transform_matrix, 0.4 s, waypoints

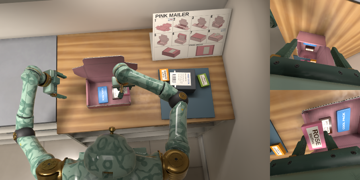R 481 -61 976, -1 0 -100, -2 100 0, 49. L 498 250 1010, 1 -46 -89, 100 0 1, 100. Base. Camera 31 -75 2306, 31 -3 -95, -8 -100 1
right matrix: -1.000 -0.021 -0.011 0.481 -0.021 1.000 -0.004 -0.061 0.011 -0.004 -1.000 0.976; gripper: 0.049
left matrix: -0.002 1.000 0.007 0.498 0.886 0.005 -0.464 0.250 -0.464 0.005 -0.886 1.010; gripper: 0.100
base: 0.000 0.000 0.000

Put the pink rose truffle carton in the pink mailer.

right matrix: -1.000 -0.022 -0.001 0.496 -0.022 1.000 0.005 -0.014 0.001 0.005 -1.000 0.932; gripper: 0.044
left matrix: -0.002 1.000 0.007 0.498 0.885 0.005 -0.465 0.249 -0.465 0.005 -0.885 1.010
